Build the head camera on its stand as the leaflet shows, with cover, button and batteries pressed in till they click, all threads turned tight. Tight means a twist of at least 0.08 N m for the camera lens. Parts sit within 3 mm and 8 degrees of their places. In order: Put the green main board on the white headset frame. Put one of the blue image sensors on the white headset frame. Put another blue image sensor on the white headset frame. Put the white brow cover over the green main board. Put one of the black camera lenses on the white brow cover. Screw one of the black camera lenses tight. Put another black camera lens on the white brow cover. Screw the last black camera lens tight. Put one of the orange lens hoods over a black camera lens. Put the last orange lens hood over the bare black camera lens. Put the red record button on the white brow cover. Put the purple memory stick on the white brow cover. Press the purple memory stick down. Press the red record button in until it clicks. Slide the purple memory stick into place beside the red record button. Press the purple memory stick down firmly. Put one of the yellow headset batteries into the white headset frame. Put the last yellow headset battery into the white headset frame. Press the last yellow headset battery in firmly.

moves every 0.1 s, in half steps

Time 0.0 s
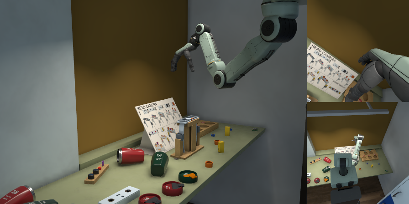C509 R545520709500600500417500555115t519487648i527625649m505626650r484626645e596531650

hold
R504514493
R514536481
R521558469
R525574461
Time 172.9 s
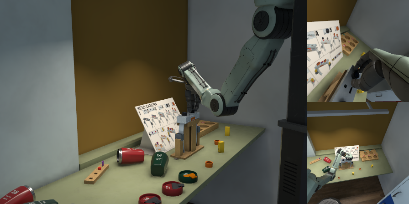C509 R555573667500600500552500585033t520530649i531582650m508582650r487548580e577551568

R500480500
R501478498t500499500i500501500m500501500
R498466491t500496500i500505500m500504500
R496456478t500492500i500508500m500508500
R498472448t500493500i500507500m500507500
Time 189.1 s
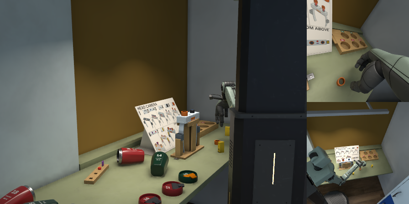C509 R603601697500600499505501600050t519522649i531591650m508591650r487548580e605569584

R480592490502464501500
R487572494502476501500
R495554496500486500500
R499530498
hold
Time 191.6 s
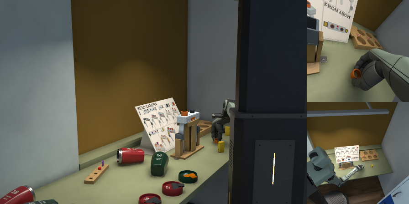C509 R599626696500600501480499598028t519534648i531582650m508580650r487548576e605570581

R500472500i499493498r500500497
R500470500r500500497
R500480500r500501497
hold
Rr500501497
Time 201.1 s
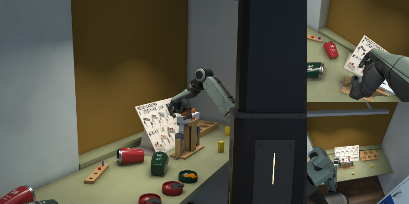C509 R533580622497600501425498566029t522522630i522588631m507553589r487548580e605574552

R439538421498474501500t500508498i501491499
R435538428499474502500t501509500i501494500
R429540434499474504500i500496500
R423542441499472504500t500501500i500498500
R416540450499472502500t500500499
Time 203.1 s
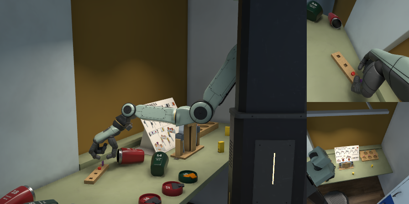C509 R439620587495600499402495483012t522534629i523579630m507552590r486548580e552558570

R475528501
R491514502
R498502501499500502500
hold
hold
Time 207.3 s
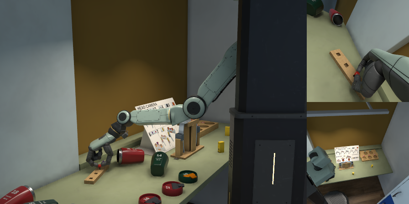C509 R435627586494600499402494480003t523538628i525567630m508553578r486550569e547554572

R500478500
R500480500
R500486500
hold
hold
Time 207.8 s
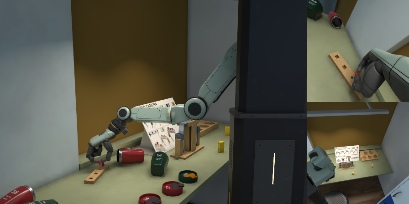C509 R435623586494600499402494480003t523538628i525567630m508553578r486550569e548555571

hold
R502468501
R505436504
R514414510
R524406517500500500500
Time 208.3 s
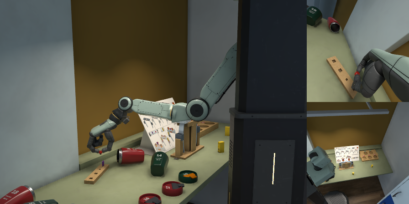C509 R437609588494600499402494480003t523538628i525567630m508553578r486550569e551556571

R537404525
R547408532
R559418541
R566426546
R571434549
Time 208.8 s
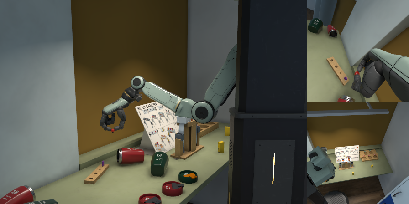C509 R452586598493600499402493481003t523538628i525567630m508553578r486550569e557560574

R575442552
R578450555
R581456558501502498500
R585460559499506498500
R587466560499512498500
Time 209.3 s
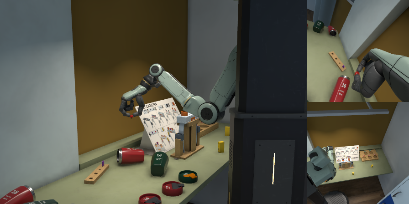C509 R474573613493600499402493484003t523538628i525567630m508553578r486550569e566562580

R587472560499516498500
R587476560499516496500
R589478562501516496500
R589482562501518498500
R590488563499518498500
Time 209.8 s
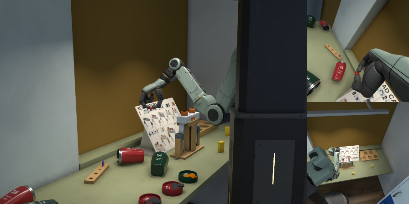C509 R499567630493600500400493500003t523538628i525567630m508553578r486550569e576565584

R590490563499518498500
R590494563501518498500
R590498563501520498500
R590502563501520498500
R590504563501518498500
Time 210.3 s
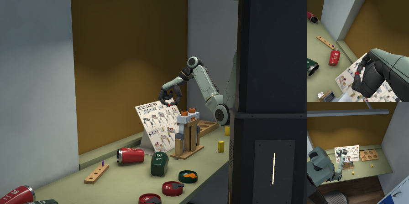C509 R523566647493600501402493518003t523538628i525567630m508553578r486550569e586566587

R590510563501516498500
R587518560501516498500
R577526553501514498500t500504498i500497499m500501499r500501500
R562532544501512498500
R542538528501508498500
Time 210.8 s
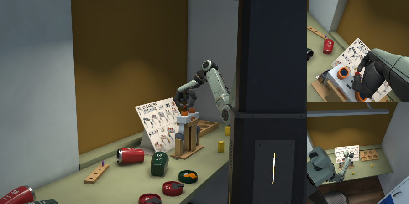C509 R544572661494600501405494530003t522538628i525567631m508554578r486551569e595567589

R521540514501506498500
R507526506
hold
hold
hold
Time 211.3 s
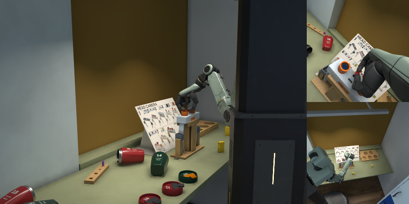C509 R546576662495600502405494532003t522538628i524567631m508554578r486551569e596568586

R499504498
R497508497
R499508498
R500506500
R500506500
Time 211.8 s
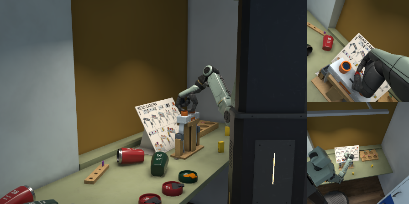C509 R545578662495600502405494532003t522538628i524567631m508554578r486551569e596568585

R500506500
R500506500
R500508500
hold
hold
R498504501
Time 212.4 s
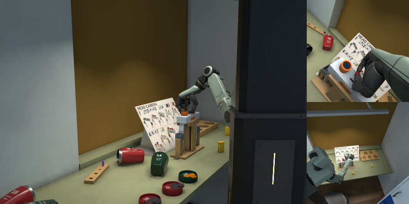C509 R545579662494600502405494532003t522538628i525567631m508554578r486551569e596568585

hold
hold
R499504498
R501504498
R502504499
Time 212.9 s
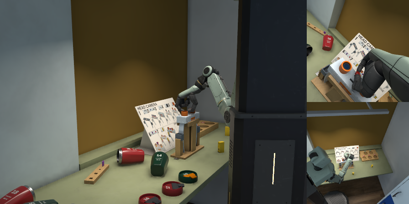C509 R545579662495600502405494532003t522538628i525567631m508554578r486551569e596568585

R504504499
hold
R504504501
R501504502
R499502504
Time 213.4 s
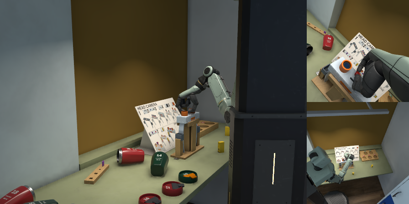C509 R546579662495600502405494532003t522539628i524568631m508554578r486551569e596568585

R497500503
R498500499
R499502498
hold
hold
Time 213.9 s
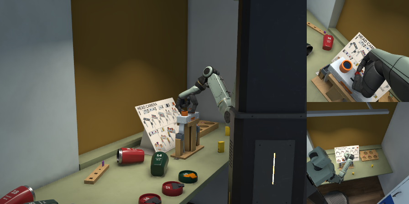C509 R545579662495600502405494532003t522538628i524567631m508554578r486551569e596568584

hold
R500502500
Rt500502499
Rt500501500i500499500
Rt500499500i500501500
hold
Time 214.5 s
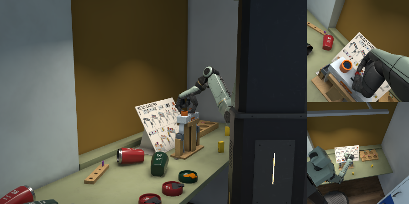C509 R545580662495600502405494532004t522538628i524568631m508554578r486551569e596568584

Rt500499500i500501500
Rt500499500i500501500
Rt500497500i499503500
Rt500493500i499508499m500499504r500499503
Rt500495500i499508499m500499507r500499506
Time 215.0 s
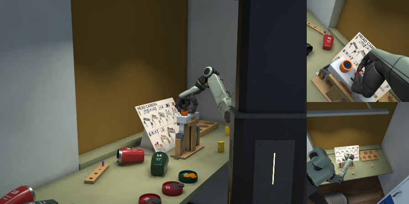C509 R545580662495600502405494532011t522533628i524573631m508553579r486551570e596568584

Rt500499500m500500507r500499506
Rt500502500m500500507r500499506
Rt500503500r500498504
Rm499500503r500499503
Rt500502500
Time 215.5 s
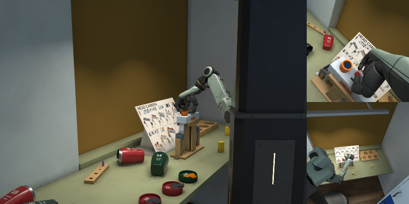C509 R545580662495600502405494532012t522534628i523578630m508553589r487549579e596568584

Rm500500501r500500501
R500496500
R500492500
R500486500
R500480500
R500474500
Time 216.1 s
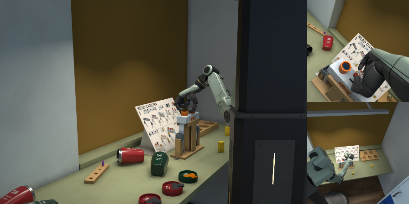C509 R545577662495600502405494532012t522535628i523578630m508553589r487548580e596568586

R497472497t500501500i500498500
R482468489t500500501i500499500
R464464480t500502499i500498499m500500499r500500499
R439470464t500501500i500499500m500500501r500500501
R418482450t500499500i500500501m500500501r500500501
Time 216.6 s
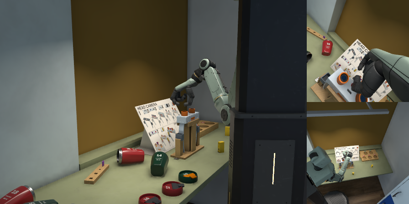C509 R537568657495600502406494532009t522536628i524576630m508552589r487548579e592567588

R408492443t500502500i500498500m500500499r500500499
R405496444t500501500i500499500m499500500r500500499
R407502445t501500500
R407506445t500502499i500497499m500500499r500500499
R407508445t500502500i500499500m501500500r500500501
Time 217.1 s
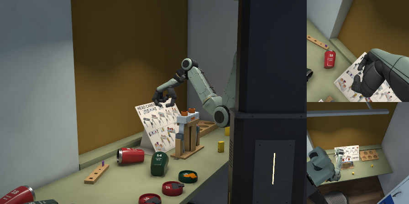C509 R512568642495600502405495532008t523537628i524575630m508552589r487548579e583567582

R409510446t500501500i500498500r500500501
R409514446i500501501m500500501
R409518446501498502500i500501500
R409522446
R409526446
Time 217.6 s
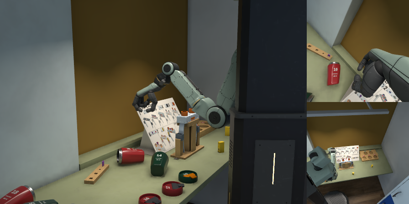C509 R486572627495600502405495531007t522538628i524575631m508552589r487548580e574566577

R411530446
R413534449501498504500
R415540449
R416544450
R418550452499498504500
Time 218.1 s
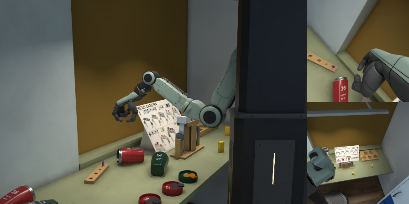C509 R462582612494600502405494530007t522538628i524575630m508552589r487548580e565564572

R421558455
R429568457501498502500
R436574461
R447584468501498504500
R455588475
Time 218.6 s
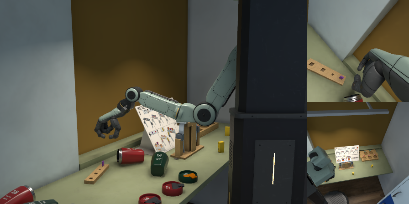C509 R443601601493600502404493528007t522538628i524575630m508552589r487548580e557561569

R471588484
R483580493
R494566498
R499550502
R501528502499500502500
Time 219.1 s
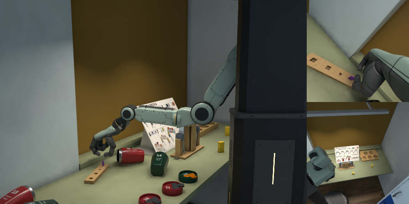C509 R438620598492600502404492528007t522538628i524575630m508552589r487548580e555560568

R501508502
hold
hold
R502508501
R501516498
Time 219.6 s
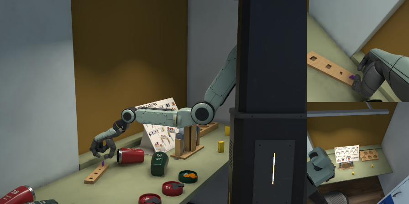C509 R438622598492600502404492528007t522538628i524575630m508552589r487548580e555560568

R501522498
R500522500
R500520500
R500516500
R502514501
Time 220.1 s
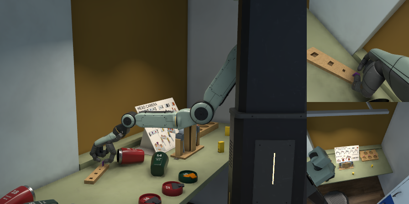C509 R438628598492600502404492528007t522538628i524575630m508552589r487548580e554559568

R502510501
R500504500
hold
hold
Rt500501500i500498500
Rt500504500i501495500
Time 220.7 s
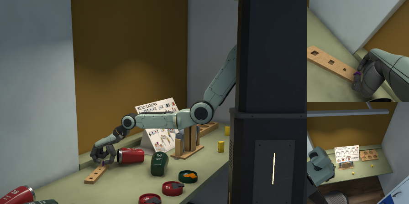C509 R438629598492600502404491528006t523538628i524574631m508552589r487548580e554559568

hold
Rt500503500i501495500
Rt500502500i500495500
Rt500502500i500495500
Rt499503500i500495500
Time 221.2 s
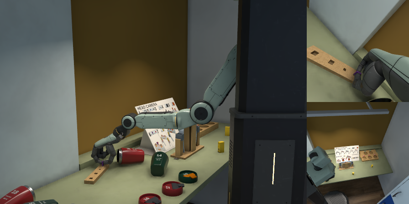C509 R438629598492600502404492528000t523543628i525566631m508552589r487548580e554559568

Rt500504500
Rt500499500i500499500
Rt500501499i500498498m500500499r500500499
Rt501503498i501496497m500500497r500500497
Rt501506497i501495497m500500496r500500496
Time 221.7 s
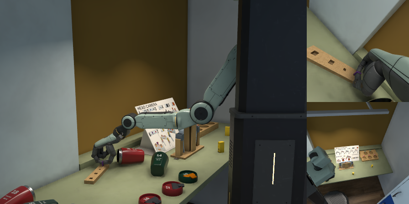C509 R438629598492600502404492528000t522544628i525564630m508552587r487548578e554559568

Rt501505498m500500496r500500496
Ri501495498m500500496r500500497
Rm500500496r500500497
Rt501505498m500500496r500501497
Rm500500496r500501497
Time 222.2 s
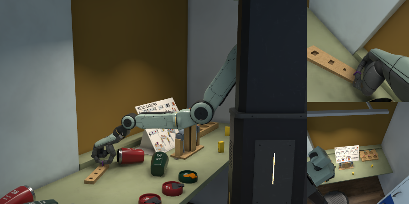C509 R438629598492600502404492528000t522544628i525563630m508552581r487549572e554559568

Rm500500496r500501497
R500496500
R500492500m500501498r500501497
R500486500
R500482500
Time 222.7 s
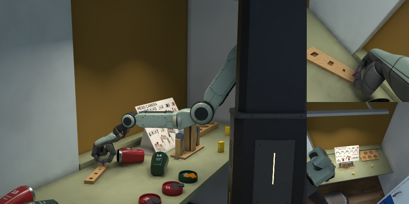C509 R438627598492600502404491528000t522544628i525563630m508553577r486551568e554559568

R500480500m500501499r500501499
R502478501
R500476500
R500480500
R500488500
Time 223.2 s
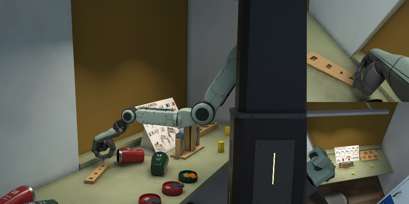C509 R438621598492600502404491528000t522544628i525563630m508554576r486551567e555560568

hold
hold
hold
R501468502502502501500
R504436507502504501500
R512416516499508502500
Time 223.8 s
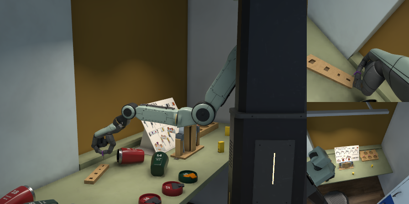C509 R438614598491600503405491529000t522544628i525563630m508554576r486551567e556560567

R523410529500510500500
R534414543500512500500
R541420553500514500500
R550430560500514500500
R555436563500514500500
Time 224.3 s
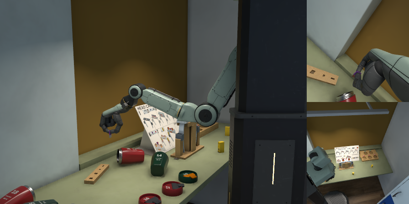C509 R448592610490599504409489540000t522544628i525563630m508554576r486551567e560562570

R561444565498514499500
R565450566499514498500
R571458566501514498500
R575462565502514501500
R578464563500512500500
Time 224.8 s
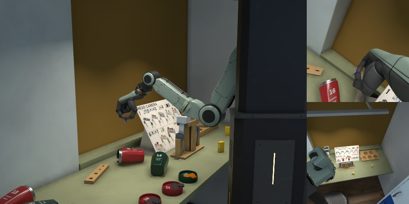C509 R466579628490599505415489552000t522544628i525563630m508554576r486551567e567564575

R580468562500512500500
R583472559500512500500
R586476555500512500500
R589480552501510498500
R592480549501506498500
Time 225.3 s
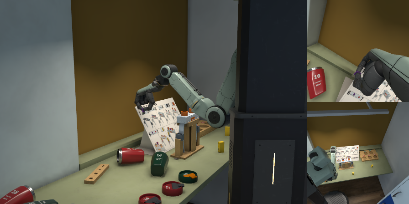C509 R489571643489599506421488561000t522544628i525563630m508554576r486551567e576566578

R595482545
R598486542
R597490538
R599492534
R602494529
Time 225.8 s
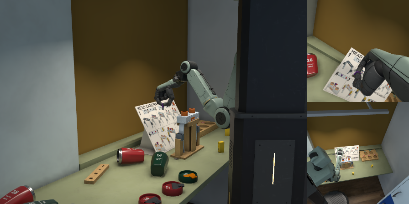C509 R516567654489599507422488561000t522544628i525563630m508554576r486551567e586568580

R602496522
R601502518
R598506513
R587510508
R574516504
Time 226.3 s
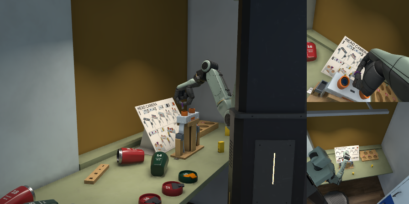C509 R543568658489599507422488561000t522544628i525563630m508554576r486551567e596570578

R549526501
R527530501
R510520501
hold
hold
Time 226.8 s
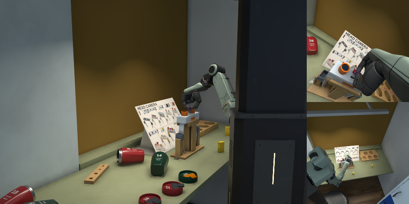C509 R550573659490599506422488561000t523544628i525563630m508554576r486551567e599571573

hold
R500502500500498500500
R500506500500496500500
R500508500
R498506499
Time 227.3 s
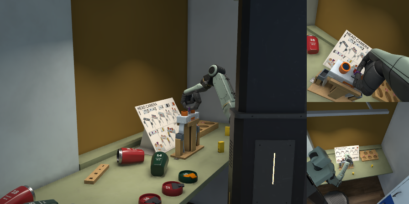C509 R550574659490599506421488560000t523544628i525563630m508554576r486551567e599571573

R498506499
R500506500
hold
hold
hold
hold
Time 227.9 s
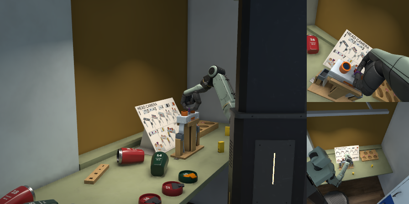C509 R550575659490599506421488560000t523544628i525563630m508554576r486551567e599572573

hold
R501502498
hold
hold
hold
R500504500t502509496i501492496m500500501r500500501
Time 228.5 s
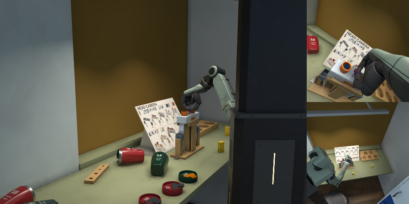C509 R550575658490599506421488560000t523544628i525563630m508554576r486551567e600572572

R500508500t502512494i502489494
Rt502513494
Rm500500499
Rr500500499
Ri502488493
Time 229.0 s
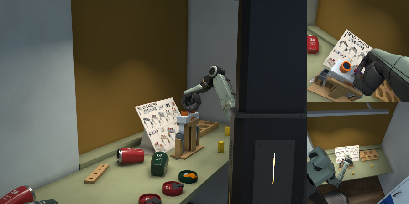C509 R550575658490599506421488560000t522545628i525564631m508554576r486551568e600572572

Rt502510496i502491495
R500500500t501503499i500497498r500500501
R498498499t500499500i498501500
hold
Rt500498500i499501500
